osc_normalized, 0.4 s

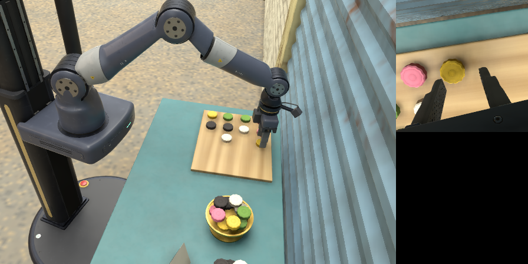R 629 197 54, -1 0 -100, 36 -93 0, 48. Base. Camera 699 -669 792, -25 71 -65, 93 37 5

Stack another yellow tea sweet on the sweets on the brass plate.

[0.009, 0.073, -0.018, -0.007, -0.001, -0.062, 0.12, 0.000, 0.000, 0.000]
